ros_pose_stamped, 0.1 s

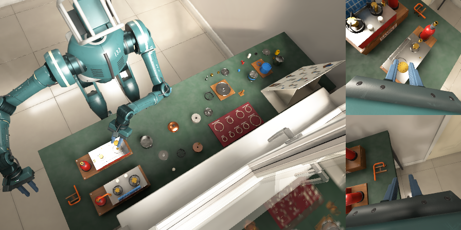R 470 -580 133, 58 -1 -82, -2 -100 -1, 29. L 449 -143 125, 27 -48 -83, -88 -48 0, 27. Base. Camera 831 -157 1299, -29 28 -92, 52 85 9
right_pose: {position: {x: 0.4703, y: -0.5795, z: 0.1328}, orientation: {x: -0.953, y: 0.012, z: -0.303, w: 0.001}}
right_gripper: {position: 0.0287}
left_pose: {position: {x: 0.4488, y: -0.1434, z: 0.1252}, orientation: {x: 0.825, y: -0.486, z: 0.248, w: 0.146}}
left_gripper: {position: 0.0274}
base: {forward: 0.0000, left: 0.0000, turn_left: 0.000}

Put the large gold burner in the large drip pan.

right_pose: {position: {x: 0.4702, y: -0.5791, z: 0.1329}, orientation: {x: -0.953, y: 0.012, z: -0.303, w: 0.001}}
left_gripper: {position: 0.0246}
base: {forward: 0.0036, left: -0.0109, turn_left: 0.000}
